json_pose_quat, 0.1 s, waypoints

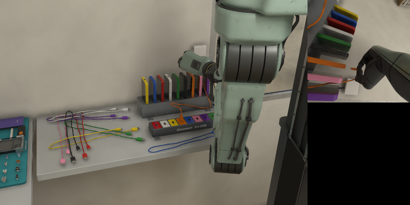R 98 -728 1058, -12 -97 -20, 94 -18 29, 0, tips 21 49 128, 26 60 130, 8 54 75, -14 51 67. Camera 285 672 1612, -2 -88 -47, -100 3 -1
{"arm": {"position": [0.098, -0.728, 1.058], "rotation": [0.484, 0.651, 0.420, -0.406], "gripper": 0.000, "thumb": [0.021, 0.049, 0.128], "index": [0.026, 0.060, 0.130], "middle": [0.008, 0.054, 0.075], "ring": [-0.014, 0.051, 0.067]}}

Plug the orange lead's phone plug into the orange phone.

{"arm": {"position": [0.097, -0.726, 1.058], "rotation": [0.498, 0.654, 0.387, -0.417], "gripper": 0.001, "thumb": [0.027, 0.076, 0.109], "index": [0.032, 0.036, 0.110], "ring": [-0.014, 0.052, 0.066]}}
